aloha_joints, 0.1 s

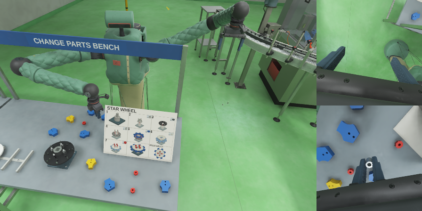R joints 101 39 -100 118 -84 83 -59, 651 -70 105, -1 0 -100, 68 73 0, 15. L joints 35 119 -11 98 119 -112 2, 418 738 514, 0 0 -100, 0 -100 0, 110. Torso joints 584. Base. Camera 1503 354 970, -75 -2 -66, -5 100 3
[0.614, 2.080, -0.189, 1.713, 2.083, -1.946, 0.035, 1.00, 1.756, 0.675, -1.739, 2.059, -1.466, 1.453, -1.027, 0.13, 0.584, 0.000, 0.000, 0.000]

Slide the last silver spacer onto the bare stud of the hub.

[0.614, 2.080, -0.189, 1.712, 2.082, -1.946, 0.034, 1.00, 1.762, 0.715, -1.739, 1.981, -1.454, 1.473, -1.266, 0.00, 0.583, 0.000, 0.000, 0.000]
